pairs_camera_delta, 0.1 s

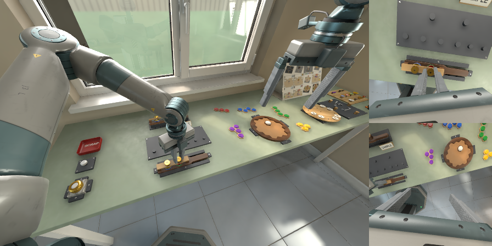R 325 -64 395, 0 74 67, 100 6 -7, 128. L -27 157 551, 0 74 68, 82 -39 42, 22. Camera 541, 0 -74 -67

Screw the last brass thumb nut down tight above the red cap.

R: position x=+0 y=+0 z=+0 rotation rx=+0.1 ry=+0.0 rz=-0.1 | L: position x=-1 y=+1 z=+0 rotation rx=+0.0 ry=+22.6 rz=+20.7 grip=-8
